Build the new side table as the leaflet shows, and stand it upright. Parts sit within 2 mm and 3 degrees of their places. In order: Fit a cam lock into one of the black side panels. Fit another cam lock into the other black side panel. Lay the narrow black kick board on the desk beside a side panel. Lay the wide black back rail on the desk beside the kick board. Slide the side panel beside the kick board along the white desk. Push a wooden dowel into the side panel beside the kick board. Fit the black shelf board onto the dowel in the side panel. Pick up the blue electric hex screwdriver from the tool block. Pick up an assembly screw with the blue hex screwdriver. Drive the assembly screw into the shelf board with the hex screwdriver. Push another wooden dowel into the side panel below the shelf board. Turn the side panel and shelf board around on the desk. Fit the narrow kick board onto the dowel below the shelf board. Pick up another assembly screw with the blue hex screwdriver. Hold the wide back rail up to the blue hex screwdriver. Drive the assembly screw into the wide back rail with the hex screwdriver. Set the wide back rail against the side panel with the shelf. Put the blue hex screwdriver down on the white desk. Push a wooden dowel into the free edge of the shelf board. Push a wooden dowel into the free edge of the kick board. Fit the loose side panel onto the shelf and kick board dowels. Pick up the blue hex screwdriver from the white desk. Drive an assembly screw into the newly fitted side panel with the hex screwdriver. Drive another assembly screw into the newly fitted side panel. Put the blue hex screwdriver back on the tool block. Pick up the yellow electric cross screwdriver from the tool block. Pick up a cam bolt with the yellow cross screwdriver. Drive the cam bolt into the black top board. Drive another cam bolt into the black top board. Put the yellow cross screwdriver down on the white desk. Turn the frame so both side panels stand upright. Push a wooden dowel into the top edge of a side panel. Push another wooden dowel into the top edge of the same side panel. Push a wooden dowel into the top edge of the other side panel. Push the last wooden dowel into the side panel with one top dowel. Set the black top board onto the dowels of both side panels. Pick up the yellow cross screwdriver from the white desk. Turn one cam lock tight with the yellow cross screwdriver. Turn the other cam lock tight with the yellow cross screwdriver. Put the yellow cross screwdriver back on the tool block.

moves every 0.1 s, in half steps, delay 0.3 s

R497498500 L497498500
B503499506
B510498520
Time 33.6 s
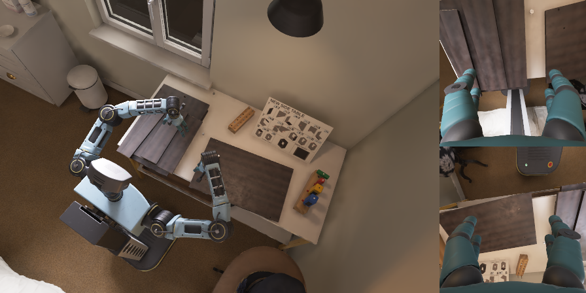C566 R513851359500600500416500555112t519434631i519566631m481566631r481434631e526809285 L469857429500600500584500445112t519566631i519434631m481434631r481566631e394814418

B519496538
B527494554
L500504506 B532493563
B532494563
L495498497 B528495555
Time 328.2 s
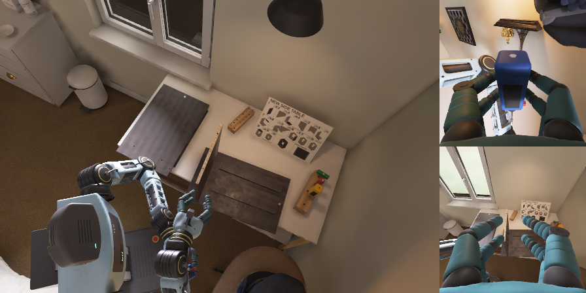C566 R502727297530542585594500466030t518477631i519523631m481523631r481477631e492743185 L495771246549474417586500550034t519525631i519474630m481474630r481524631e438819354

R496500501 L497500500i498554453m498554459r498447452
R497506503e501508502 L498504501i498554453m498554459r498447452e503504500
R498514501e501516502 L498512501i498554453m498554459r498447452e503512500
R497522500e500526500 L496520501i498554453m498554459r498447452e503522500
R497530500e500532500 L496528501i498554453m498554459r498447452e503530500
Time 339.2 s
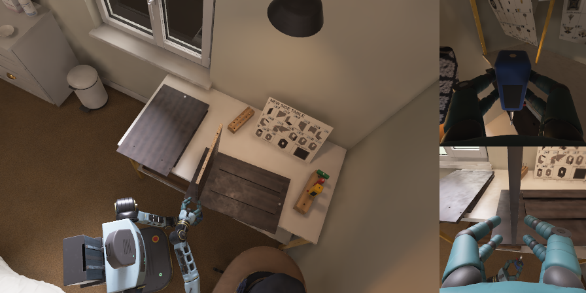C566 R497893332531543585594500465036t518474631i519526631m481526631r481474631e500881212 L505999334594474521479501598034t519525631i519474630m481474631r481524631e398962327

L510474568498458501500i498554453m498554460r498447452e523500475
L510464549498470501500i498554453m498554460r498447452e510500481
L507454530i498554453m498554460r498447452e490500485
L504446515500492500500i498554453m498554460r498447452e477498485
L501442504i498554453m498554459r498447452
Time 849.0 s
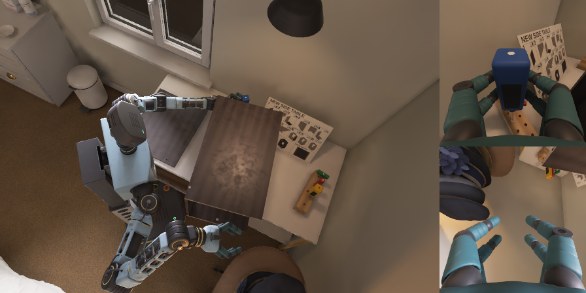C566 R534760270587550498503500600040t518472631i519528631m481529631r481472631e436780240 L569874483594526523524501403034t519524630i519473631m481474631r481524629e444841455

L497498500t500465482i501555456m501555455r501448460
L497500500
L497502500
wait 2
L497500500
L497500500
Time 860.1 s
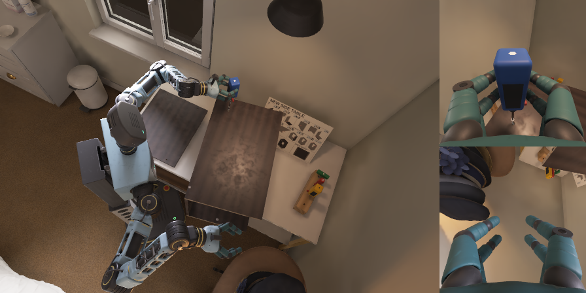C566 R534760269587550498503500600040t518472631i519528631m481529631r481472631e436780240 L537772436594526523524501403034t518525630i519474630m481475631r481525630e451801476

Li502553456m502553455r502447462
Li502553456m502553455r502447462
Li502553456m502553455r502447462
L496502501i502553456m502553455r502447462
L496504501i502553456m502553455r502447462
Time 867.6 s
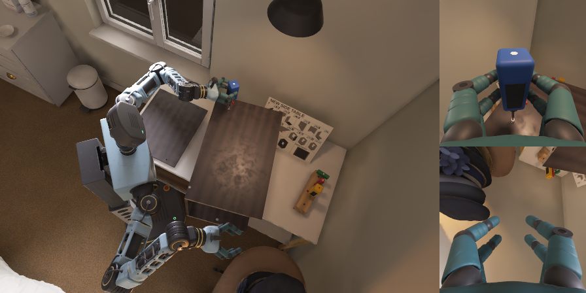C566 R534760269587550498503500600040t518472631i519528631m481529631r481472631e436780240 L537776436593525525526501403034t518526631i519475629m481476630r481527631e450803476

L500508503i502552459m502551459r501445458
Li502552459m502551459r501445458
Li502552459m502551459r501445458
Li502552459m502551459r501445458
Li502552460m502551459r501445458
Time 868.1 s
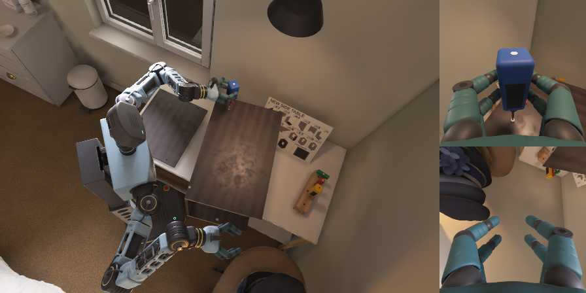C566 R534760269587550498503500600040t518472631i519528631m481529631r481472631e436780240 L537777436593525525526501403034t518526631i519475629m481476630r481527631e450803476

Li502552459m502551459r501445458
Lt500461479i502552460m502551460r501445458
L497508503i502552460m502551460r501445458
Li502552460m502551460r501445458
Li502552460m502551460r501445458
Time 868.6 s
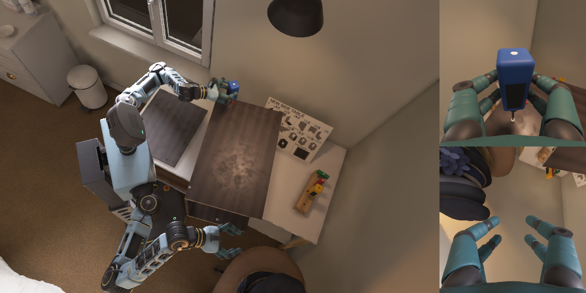C566 R534760269587550498503500600040t518472631i519528631m481529631r481472631e436780240 L537777436593525525526501403034t518526631i519475629m481476630r481527631e450803476

L500506503i502552460m502551460r501445458
Li502552460m502551460r501445458
L500506503i502552460m502551460r501445458
Li502552460m502551460r501445458
L498508501i502552460m502551460r501445458
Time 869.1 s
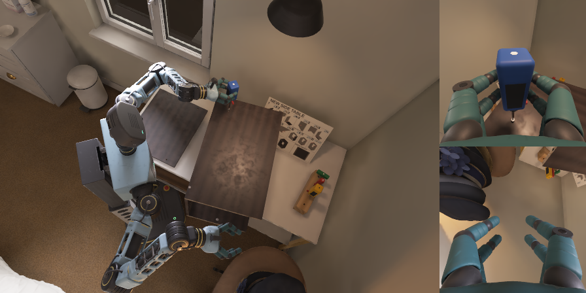C566 R534760269587550498503500600040t518472631i519528631m481529631r481472631e436780240 L537777436593525525526501403034t518526631i519475629m481476630r481527631e450804476

Li502552460m502551460r501445458
Li502552460m502551460r501445458
L500506503i502552460m502551460r501445457
Li502552460m502551460r501445457
L500506503i502552460m502551460r501445458
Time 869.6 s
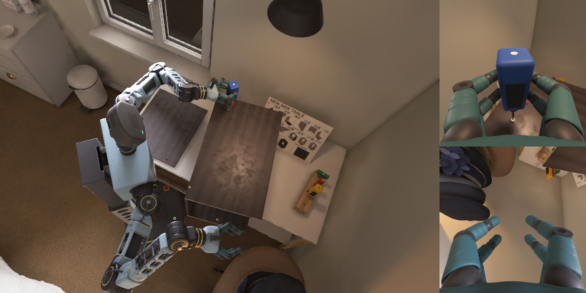C566 R534760269587550498503500600040t518472631i519528631m481529631r481472631e436780240 L537777436593525525526501403034t518526631i519475629m481476630r481527631e450804476

Li502552460m502551460r501445458
L498508501i502552460m502551460r501445458
Li502552460m502551460r501445457
Li502552460m502551460r501445457
L500506503i502552460m502551460r501445457
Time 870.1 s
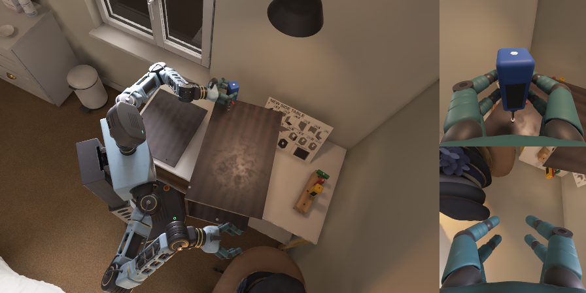C566 R534760269587550498503500600040t518472631i519528631m481529631r481472631e436780240 L537777436593525525526501403034t518526631i519475629m481476630r481527631e450804476

Li502552461m502551461r501445458
L500506503i502552461m502551461r501445458
L500508503i502552461m502551461r501445458
Li502552461m502551461r501445457
Li502552461m502551461r501445458
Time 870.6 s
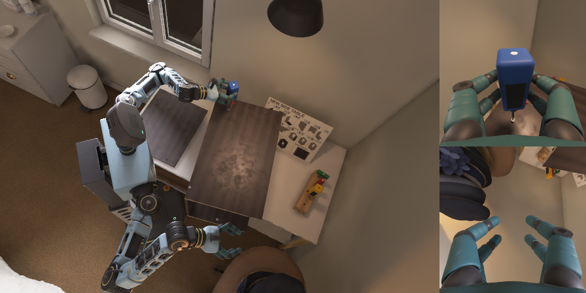C566 R534760269587550498503500600040t518472631i519528631m481529631r481472631e436780240 L537778436593525526526501403034t518526631i519475629m481476630r481527631e450804476

Li502552461m502551461r501445458
Li502552461m502551461r501445458
Li502552461m502551461r501445457
Li502552461m502551461r501445457
Li502552461m502551461r501445457
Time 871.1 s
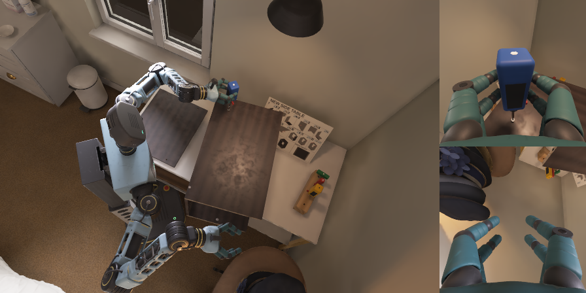C566 R534760269587550498503500600040t518472631i519528631m481529631r481472631e436780240 L537778436593525526526501404034t518526631i519475629m481476630r481527631e450804476

L497508503i502552461m502551461r501445457
Li502552461m502551461r501445457
Li502552461m502551461r501445457
L500506503i502552461m502551461r501445457
Li502552461m502551461r501445457
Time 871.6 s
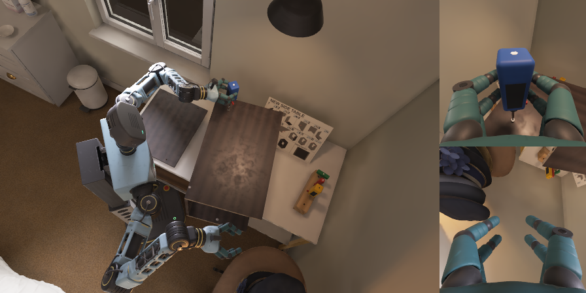C566 R534760269587550498503500600040t518472631i519528631m481529631r481472631e436780240 L537778436593525526526501404034t518526631i519475629m481476630r481527631e450804476

L500508503i502552461m502551461r501445457
Li502552461m502551461r501445457
Li502552461m502551461r501445457
Li502552461m502551461r501445457
Li502552461m502551461r501445457
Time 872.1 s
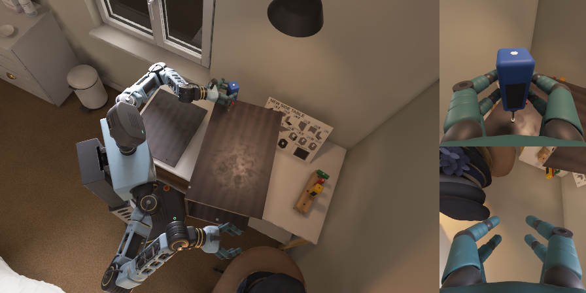C566 R534760269587550498503500600040t518472631i519528631m481529631r481472631e436780240 L537778436593525526526501404034t518526631i519475629m481476630r481527631e450804476

L500508503t500460478i502552461m502551461r501445457
Li502552461m502551461r501445457
Li502552461m502551462r501445457
Li502552461m502551462r501445457
Li502552461m502551462r501445457
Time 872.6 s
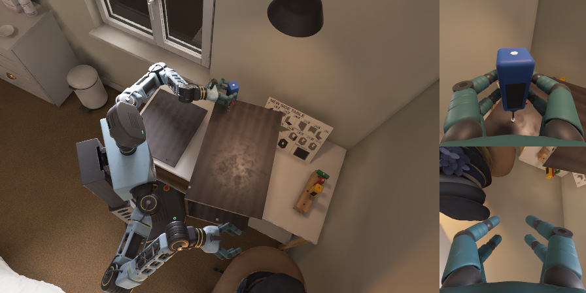C566 R534760269587550498503500600040t518472631i519528631m481529631r481472631e436780240 L537779436593525526527501404034t518526631i519475629m481476630r481527631e449804476

L500508503t500461478i502552461m502551461r501445456
Li502552461m502551461r501445456
Li502552461m502551461r501445456
Li502552461m502551462r501445457
Li502552461m502551462r501445457
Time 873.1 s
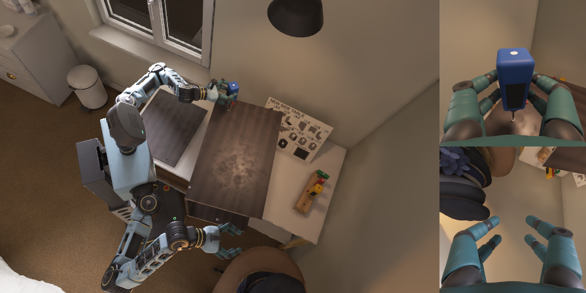C566 R534760269587550498503500600040t518472631i519528631m481529631r481472631e436780240 L537779436593525526527501404034t519526631i519475629m481476630r481527631e449804476

Li502552461m502551462r501445456
Li502552461m502551462r501445456
Li502552461m502551462r501445456
Li502552461m502551462r501445456
Li502552461m502551462r501445456
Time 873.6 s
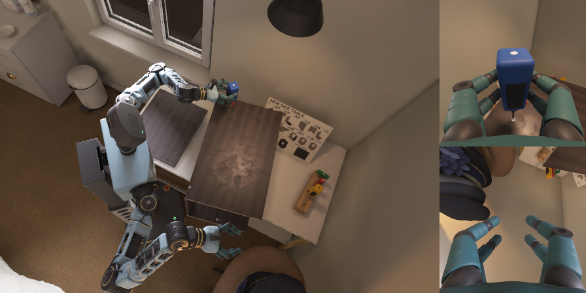C566 R534760269587550498503500600040t518472631i519528631m481529631r481472631e436780240 L537779436593525526527501404034t519526631i519475630m481476630r481527631e449805476

L498506501i502552461m502551462r501445456
Li502552461m502551462r501445456
Li502552461m502551462r501445456
Li502552461m502551462r501445456
L500508503i502552461m502551462r502445456
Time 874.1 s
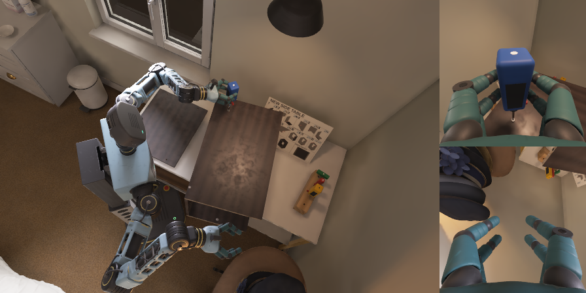C566 R534760269587550498503500600040t518472631i519528631m481529631r481472631e436780240 L537779436593525526527501404034t519526631i519475629m481476630r481527631e449805476

Li502552462m502551462r502445456
Li502552462m502551462r502445456
Li502552462m502551462r502445456
Li502552462m502551462r502445456
Li502552462m502551463r502445456
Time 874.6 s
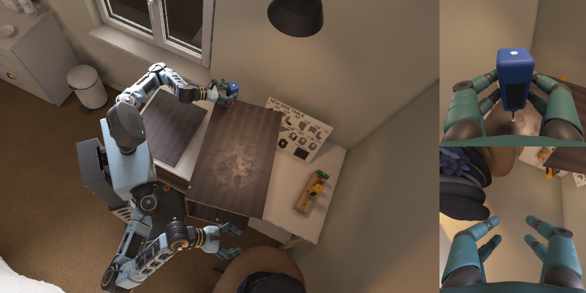C566 R534760269587550498503500600040t518472631i519528631m481529631r481472631e436780240 L537779436593525526527501404034t519526631i519475630m481476630r481527631e449805476

Li502552462m502551463r502445456
Lt499460478i502552462m502551463r502445456
Li502552462m502551463r502445456
L500508503i502552462m502551463r502445456
Li502552462m502551463r502445456
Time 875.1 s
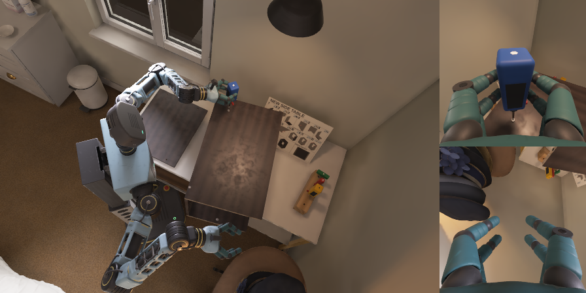C566 R534760269587550498503500600040t518472631i519528631m481529631r481472631e436780240 L537779436593525526527501404034t519526631i519475630m481476630r481527631e449805476

Li502552462m502551463r502445456
Li502552462m502551463r502445456
Li502552462m502551463r502445456
Li502552462m502551463r502445456
Li502552462m502551463r502445456
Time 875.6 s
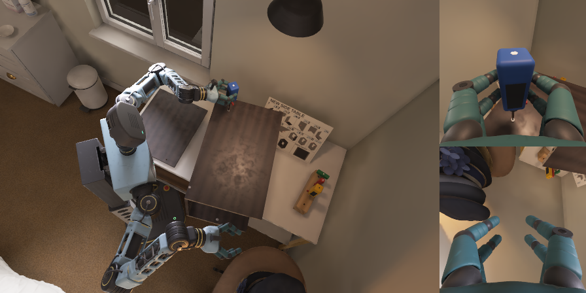C566 R534760269587550498503500600040t518472631i519528631m481529631r481472631e436780240 L537779436593525526527501404034t518526631i519475630m481476630r481527631e449805476

Li502552462m502551463r502445456
L498508501i502552462m502551463r502445456
Li502552462m502551463r502445456
Li502552462m502551463r502445456
L500506503i502552462m502551463r502445456
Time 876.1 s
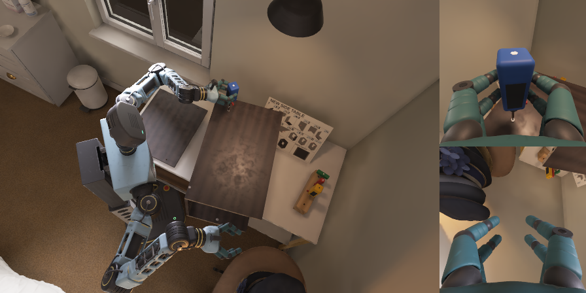C566 R534760269587550498503500600040t518472631i519528631m481529631r481472631e436780240 L537780436593525526527501404034t518526631i519475630m481476630r481527631e449805476

Li502552462m502551463r502445456
L500508503i502552462m502551463r502445455
Li502552462m502551463r502445455
Li502552462m502551463r502445455
Li502552462m502551463r502445455
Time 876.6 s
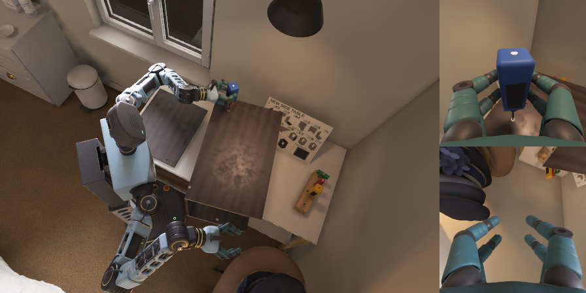C566 R534760269587550498503500600040t518472631i519528631m481529631r481472631e436780240 L537780436593525526527501404034t518526631i519475630m481476630r481527631e449805476

Li502552462m502551463r502445455
Li502552462m502551463r502445455
Li502552462m502551463r502445455
L500508503i502552462m502551463r502445455
Li502552462m502551463r502445455
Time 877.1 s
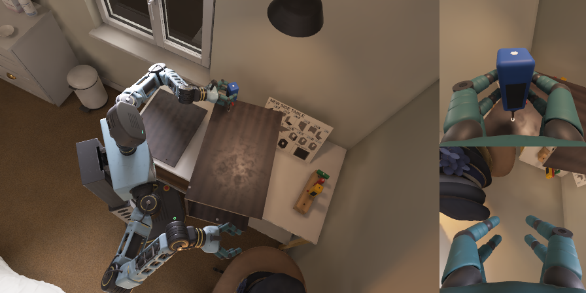C566 R534760269587550498503500600040t518472631i519528631m481529631r481472631e436780240 L537780436593525526527501404034t518526631i519475630m481476630r481527631e449805476

Li502552462m502551463r502445455
Li502552462m502551463r502445455
Li502552462m502551463r502445455
Lt500460477i502552462m502551463r502445455
Li502552462m502551463r502445455
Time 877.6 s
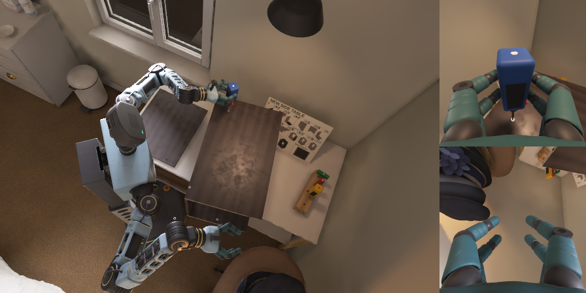C566 R534760269587550498503500600040t518472631i519528631m481529631r481472631e436780240 L537780436593525526527501404034t518526631i519475629m481476630r481527631e449805476

L500508503i502552462m502551463r502445455
Li502552463m502551464r502445455
Li502552463m502551464r502445455
Li502552463m502551464r502445455
Li502552463m502551464r502445455
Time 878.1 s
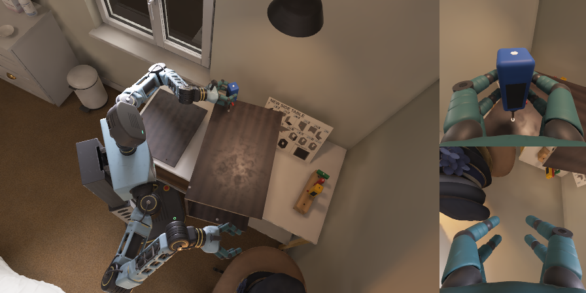C566 R534760269587550498503500600040t518472631i519528631m481529631r481472631e436780240 L537780436593525526527501404034t518526631i519475630m481476630r481527631e449805476

Li502552463m502551464r502445455
L500508503i502552463m502551464r502445455
Li502552463m502551464r502445455
Li502552463m502551464r502445455
Li502552463m502551464r501445455
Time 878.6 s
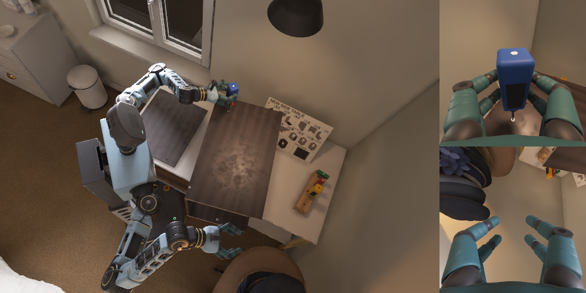C566 R534760269587550498503500600040t518472631i519528631m481529631r481472631e436780240 L537780436593525526527501404034t518526631i519475630m481476630r481527631e449805476

Li502552463m502551464r501445455
L500508503i502552463m502551464r501445455
Li502552463m502551464r501445455
Li502552463m502551464r501445454
Li502552463m502551464r501445455
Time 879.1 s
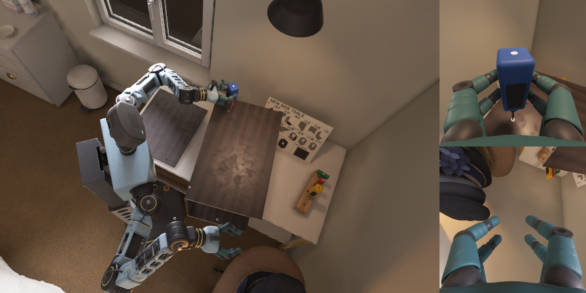C566 R534760269587550498503500600040t518472631i519528631m481529631r481472631e436780240 L537781436593525527527501404034t518526631i519475630m481476630r481527631e449805476

Li502552463m502551464r501445454
L500508503501508502500i502552463m502551464r501445454
Li502552463m502551464r501445454
Li502552463m502551464r501445454
Li502552463m502551464r501445454
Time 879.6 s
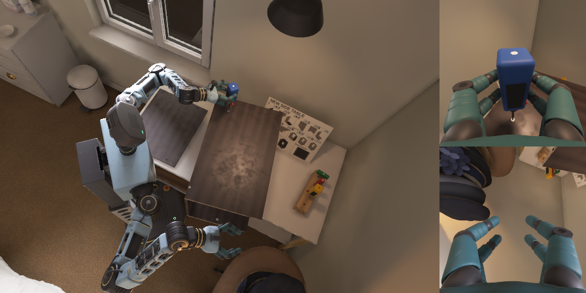C566 R534760269587550498503500600040t518472631i519528631m481529631r481472631e436780240 L537781436593525526527501404034t518526631i519475630m481476630r481527631e449806476

Li502552463m502551464r501445454
Li502552463m502551464r501445454
Li502552464m502551465r501445455
Li502552463m502551465r501445454
L498508501i502552463m502551465r501445454
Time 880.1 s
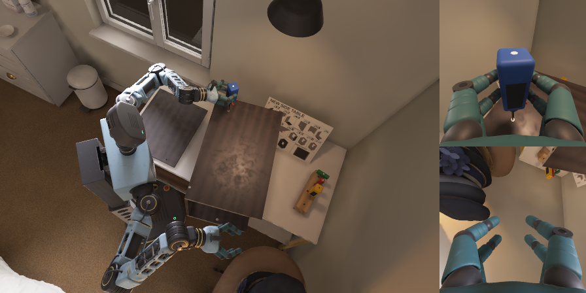C566 R534760269587550498503500600040t518472631i519528631m481529631r481472631e436780240 L537781436593525526527500404034t518526631i519475630m481476630r481527631e449806476

Li502552463m502551465r501445454
Li502552463m502551465r501445454
Li502552463m502551465r501445454
L501510502i502552463m502551465r501445454
Li502552464m502551465r501445454
L501508502i502552464m502551465r501445454
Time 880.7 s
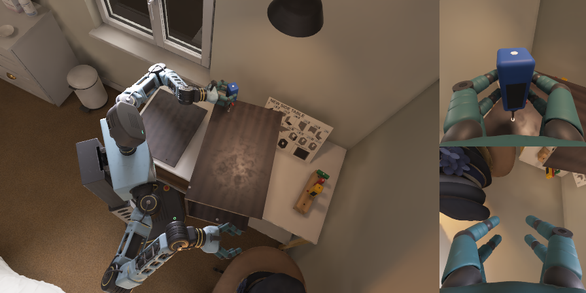C566 R534760269587550498503500600040t518472631i519528631m481529631r481472631e436780240 L537781436593525527528500404034t518526631i519475630m481476630r481527631e449806476

Li502552464m502551465r501445454
Li502552464m502551465r501445454
Li502552464m502551465r501445454
L500510503i502552464m502551465r501445454
Li502552464m502551465r501445454
Li502552464m502551465r501445454
Li502552464m502551465r501445454
Li502552464m502551465r501445454
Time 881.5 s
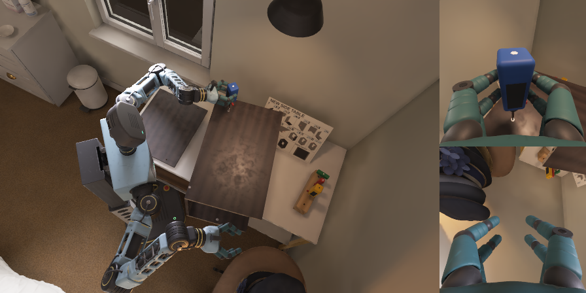C566 R534760269587550498503500600040t518472631i519528631m481529631r481472631e436780240 L537781436593525527528500404034t518526631i519475630m481476630r481527631e449806476

Li502552464m502551465r501445454
L501508502500500503500i502552464m502551466r501445454
L503506500500484503500i502552464m502551466r501445454
L504504499500478503500t500460476i502552464m502551465r501445454
L504500499i502552463m502551464r501445453
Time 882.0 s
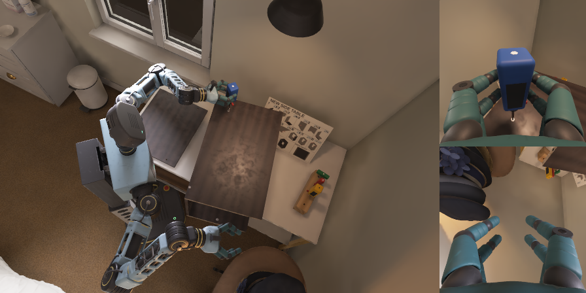C566 R534760269587550498503500600040t518472631i519528631m481529631r481472631e436780240 L537781436593524527528500404034t518526631i519475630m481476630r481527631e449806476

L503496500t500461477i502554461m502553462r501447454
L498492501501500502500t500463479i502555461m502554461r501448456
L497482503i502555461m502555460r501448457
L494470502i502555460m502555460r501448456
L493458501i502555459m502555460r501448456
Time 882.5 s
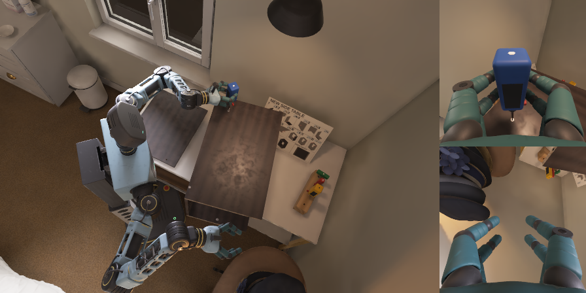C566 R535760269587550498503500600040t518472631i519528631m481529631r481472631e436780240 L538781436589526538539501408034t518524630i519473631m481474631r481524629e455805472

L494456500i502555459m502555460r501448457e508476501
L496462498i502555459m502555460r501448457
Li502555459m502555459r501448457
Li502555459m502555459r501448457
Li502555459m502555459r501448457
